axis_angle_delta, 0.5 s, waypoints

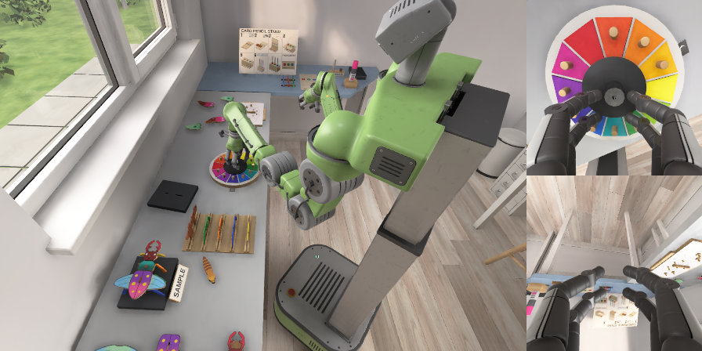R 527 -463 147, 51 -40 -76, 62 79 0, 25, tips 18 -21 146, 18 20 146, -18 20 146, -18 -20 147. L 564 24 53, 0 1 -100, 9 -100 -1, 34, tips 19 25 146, 18 -25 146, -18 -25 147, -18 25 146. Base. Camera -72 652 840, 44 -56 -70, -78 -63 2

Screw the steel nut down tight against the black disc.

right position: 0.0 0.1 0.1; rotation: -0.22 0.03 0.97 0.8; gripper: 2.5; thumb: 0.0 -0.1 0.0; index: 0.0 0.1 0.0; middle: 0.0 0.1 0.0; ring: 0.0 0.0 0.0
left position: 1.3 -1.6 0.0; rotation: 0.00 0.00 1.00 66.4; gripper: 3.4; thumb: 0.0 0.0 0.0; index: 0.0 0.0 0.0; middle: 0.0 0.1 0.0; ring: 0.0 0.0 0.0
base: 0.0 0.0 0.0
